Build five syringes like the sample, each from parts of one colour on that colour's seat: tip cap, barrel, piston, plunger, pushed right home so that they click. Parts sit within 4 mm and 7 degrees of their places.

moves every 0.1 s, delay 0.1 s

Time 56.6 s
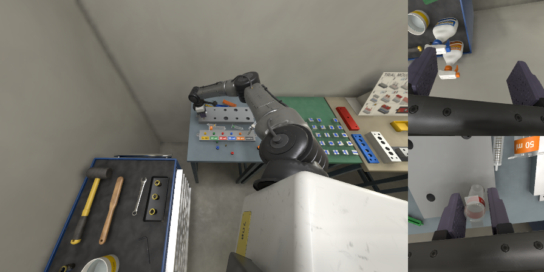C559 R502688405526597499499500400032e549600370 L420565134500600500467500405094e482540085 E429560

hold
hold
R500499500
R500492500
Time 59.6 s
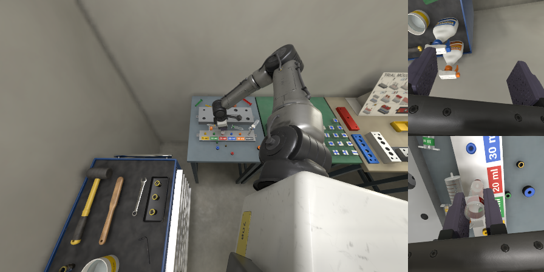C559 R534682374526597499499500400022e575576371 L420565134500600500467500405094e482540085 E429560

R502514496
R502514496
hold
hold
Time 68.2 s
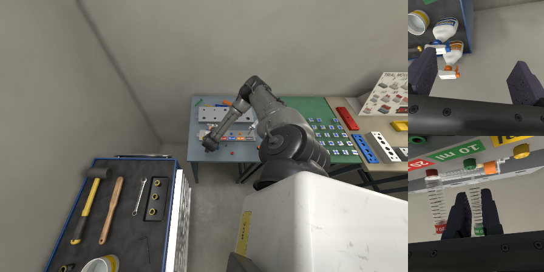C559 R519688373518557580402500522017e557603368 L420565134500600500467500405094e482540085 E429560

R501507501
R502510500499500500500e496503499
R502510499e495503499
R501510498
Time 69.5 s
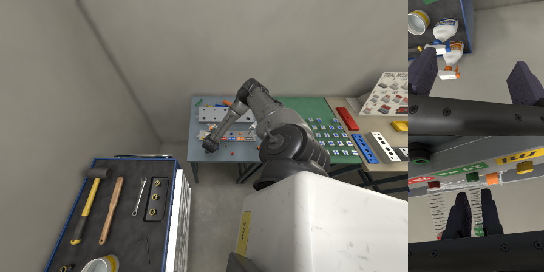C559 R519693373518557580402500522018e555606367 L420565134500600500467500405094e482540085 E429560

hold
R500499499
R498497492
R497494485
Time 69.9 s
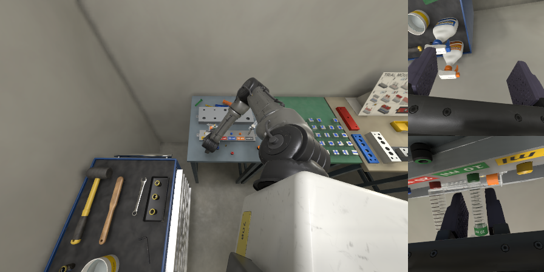C559 R519693372518558579402501522026e555605367 L420565134500600500467500405094e482540085 E429560

R496490484
R498484489500500500508
R502474496500500501500
R507466501499501502500
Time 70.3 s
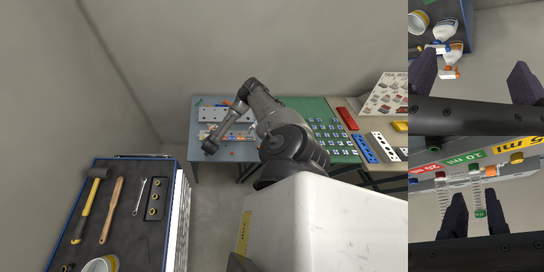C559 R518687367518559579402501522026e555605367 L420565134500600500467500405094e482540085 E429560

R514466504498503503500
R519472506497503504500
R525479508496504505500
R531485510495505506500
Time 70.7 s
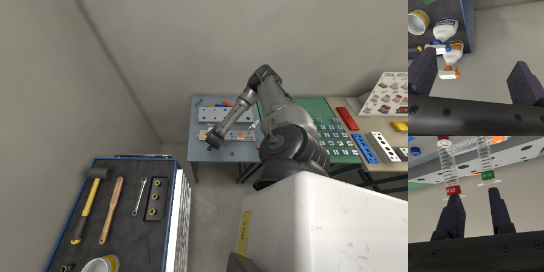C559 R524674368517563576403496525034e564593370 L420565134500600500467500405094e482540085 E429560

R538492512494506508500
R545496513493507510500
R550498515492507512500
R550498516492507512500e529455491
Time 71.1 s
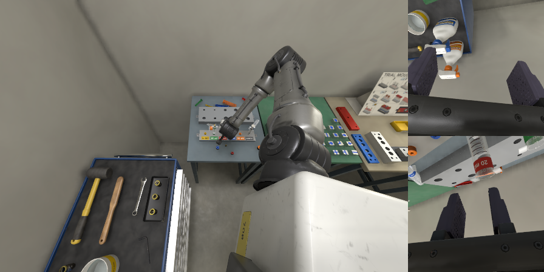C559 R542670374515572568407486535034e576576370 L420565134500600500467500405094e482540085 E429560

R539498513494505509500e529471488
R525499507497503506500e527487488
R518501504498502505500e523494489
R518500505497502505500e520492489
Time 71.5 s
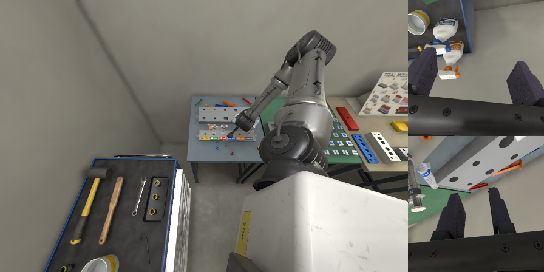C559 R557670378510578562412478542034e588563366 L420565134500600500467500405094e482540085 E429560

R519499507497502504500e521491488
R525499509497503506500e529492482
R538499512496505510500e542489471
R547499514495505511500e548490463
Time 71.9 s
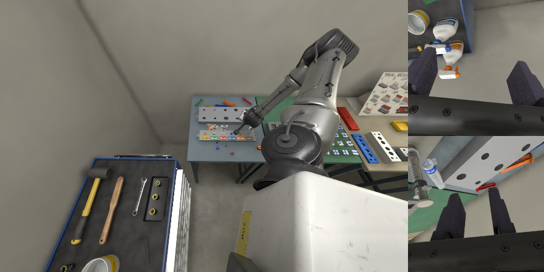C559 R567670382505581558416472547034e599560360 L420565134500600500467500405094e482540085 E429560

R544501513496504510500e546498461
R535506510497503510500e538508465
R528513508498502508500e530519470
R524520508498502506500e524526475
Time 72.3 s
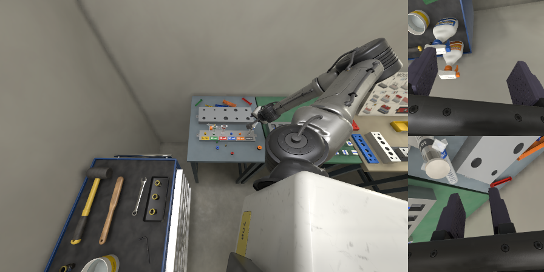C559 R584671387496585553424462554034e618559344 L420565134500600500467500405094e482540085 E429560

R519527506499502505500e519533480
R514528505499502504500e518540475
R508526503e520549465
R505523501500500501500e516551463
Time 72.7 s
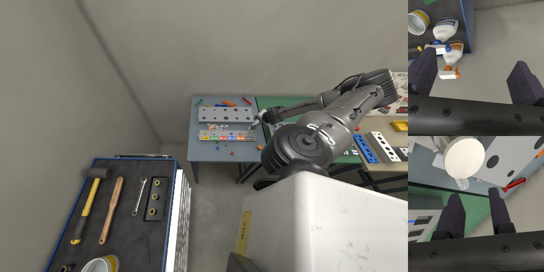C559 R592682390491585552429458556034e627573334 L420565134500600500467500405094e482540085 E429560

R503523500e509547468
R502521501500500500500e504542472
R501520501e500538476
R500518500e497531482
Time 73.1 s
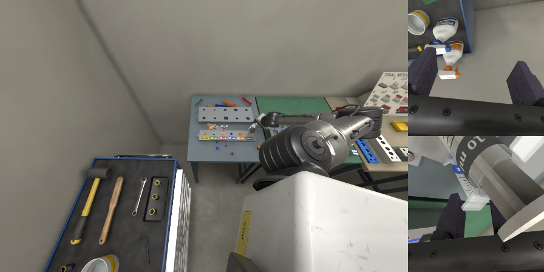C559 R593692390491585552429458557034e631593320 L420565134500600500467500405094e482540085 E429560

R500510500500500500500e498516491
Re499505498
R501499501
hold
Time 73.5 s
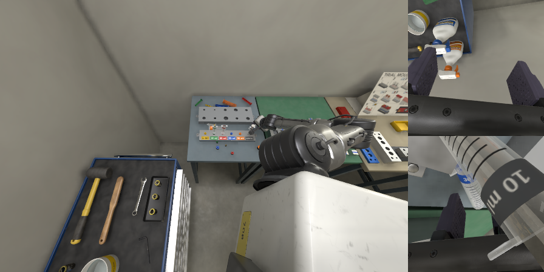C559 R593696390491585552429458557034e630602315 L420565134500600500467500405094e482540085 E429560

hold
hold
R500500500500499500500
R500500500
hold
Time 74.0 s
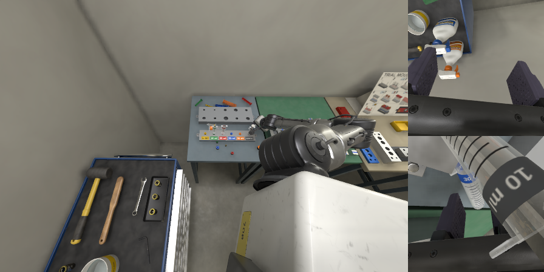C559 R593696390490585552429458556034e631602315 L420565134500600500467500405094e482540085 E429560

hold
hold
R500500501
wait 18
R500500497
R500500494
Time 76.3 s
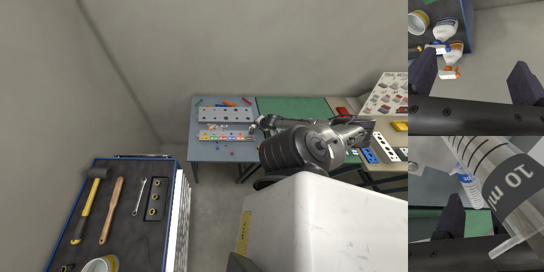C559 R593696390490585552429458556034e630602315 L420565134500600500467500405094e482540085 E429560

hold
hold
hold
hold
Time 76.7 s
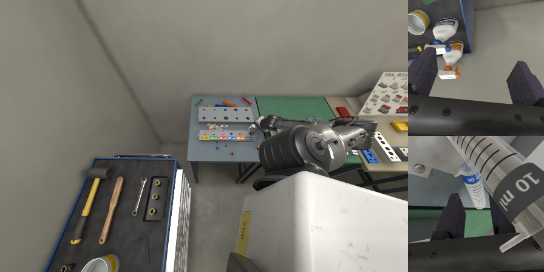C559 R593696388490585552429458556034e631602314 L420565134500600500467500405094e482540085 E429560

R500500499
hold
L500501500
R501499500e502501499 L500504500e500503500
Re503502499 L500509500e501508500
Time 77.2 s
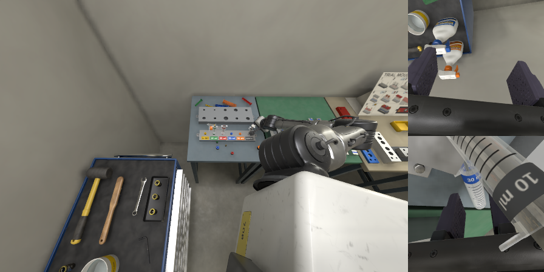C559 R593696388490585552429458556034e631602314 L420565134500600500467500405094e482540085 E429560

Re504502500 L500513500e500513500
Re505502501 L500516500e500516500
Re505503500 L500517500e500518500
Re505503500 L500517500e500517500
